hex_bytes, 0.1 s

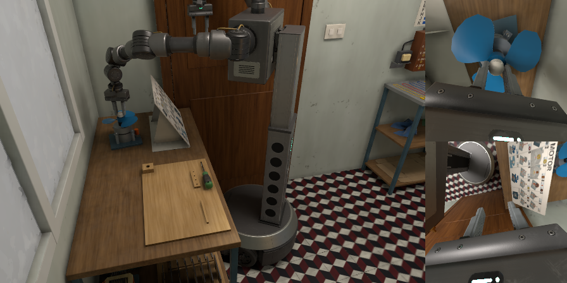R -62 309 1532, 0 100 0, -97 0 -26, 48. L -481 675 1414, 0 100 0, -100 0 10, 30. Base. Camera 842, -1 52 86, 100 2 0

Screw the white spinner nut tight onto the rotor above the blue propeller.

8008008008008008009148007FF8007F5806AC2D00800800800
